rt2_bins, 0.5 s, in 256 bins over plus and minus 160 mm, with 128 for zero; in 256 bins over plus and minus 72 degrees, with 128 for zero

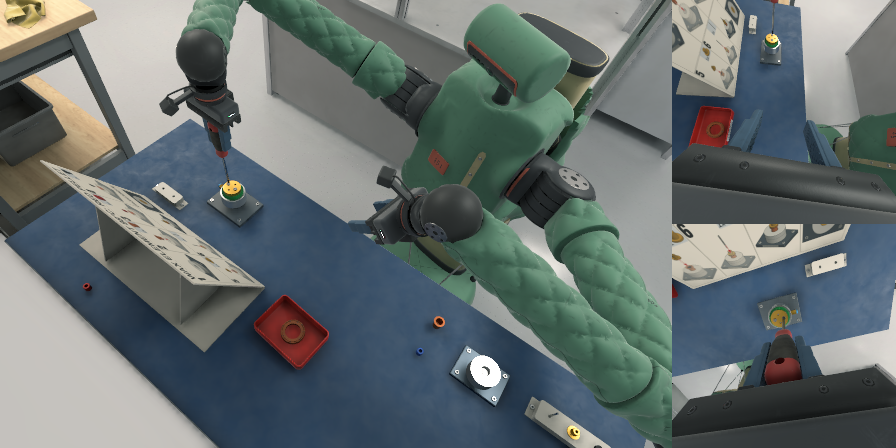R 632 -341 231, 0 0 -100, 15 -99 0, 32. L 547 30 271, 1 -66 -75, -100 -1 0, 58. Base. Camera 936 283 900, -43 -36 -82, -73 68 8

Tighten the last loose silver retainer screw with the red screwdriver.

0 128 128 124 128 127 88 255 128 128 128 128 128 128 120 128 128 128
